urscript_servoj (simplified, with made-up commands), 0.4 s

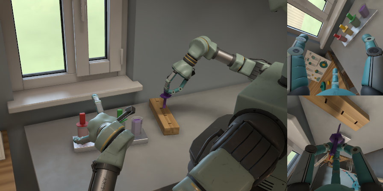R joints 50 59 -37 101 -124 94 41, 542 -315 186, 35 42 -84, -78 63 0, 5, tips 0 -15 145, 5 6 143, -4 7 143. L joints 27 47 -23 141 62 -74 110, 495 157 257, 77 -52 -37, -64 -64 -43, 142, tips 0 82 147, 71 -41 147, -71 -41 147. Torso joints 389. Base. Camera -60 692 759, 52 -72 -46, -79 -61 6
right: servoj([0.8798, 1.0257, -0.6518, 1.7573, -2.1617, 1.6428, 0.7202])
right: rq_move(246)
right: set_thumb([0.000, -0.015, 0.145])
right: set_index([0.005, 0.006, 0.143])
right: set_middle([-0.004, 0.007, 0.143])
left: servoj([0.4633, 0.8228, -0.3945, 2.4556, 1.0745, -1.2997, 1.9150])
left: rq_move(0)
left: set_thumb([0.000, 0.082, 0.147])
left: set_index([0.071, -0.041, 0.147])
left: set_middle([-0.071, -0.041, 0.147])
set_torso([0.389])
set_base([0.000, 0.000, 0.0000])

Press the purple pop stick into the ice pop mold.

right: servoj([1.0542, 0.8234, -0.7704, 1.8383, -2.3135, 1.7607, 0.9235])
right: rq_move(177)
right: set_thumb([0.000, 0.022, 0.117])
right: set_index([-0.030, -0.017, 0.102])
right: set_middle([0.029, -0.017, 0.103])
set_base([0.000, 0.000, -0.0001])
